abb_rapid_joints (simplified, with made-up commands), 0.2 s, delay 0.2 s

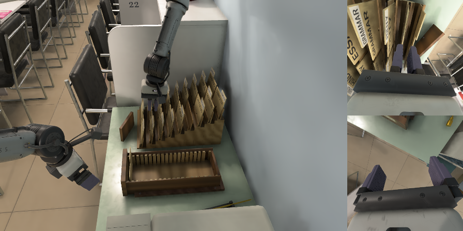R joints 56 17 -126 100 30 -38 30, 276 11 197, 2 39 -92, 100 -5 0, 94. L joints 18 70 -94 107 31 -36 28, 136 386 165, -7 -9 -99, -62 -77 12, 14. Torso joints 683. Base. Camera 800 -163 780, -56 56 -61, 70 71 1
T_ROB_R: MoveAbsJ [56.4,16.8,-125.6,100.1,30.3,-38.4,29.6], v10, fine, tool0;
T_ROB_R: g_MoveTo 94.0;
T_ROB_L: MoveAbsJ [17.7,69.6,-94.2,107.0,31.3,-35.5,27.8], v10, fine, tool0;
T_ROB_L: g_MoveTo 13.6;
Set_torso [682.6];
Set_base [0.0,0.0,0.0];

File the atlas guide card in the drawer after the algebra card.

T_ROB_L: MoveAbsJ [18.1,76.7,-99.9,100.3,44.4,-20.7,12.7], v300, fine, tool0;
Set_base [0.0,-0.1,0.0];
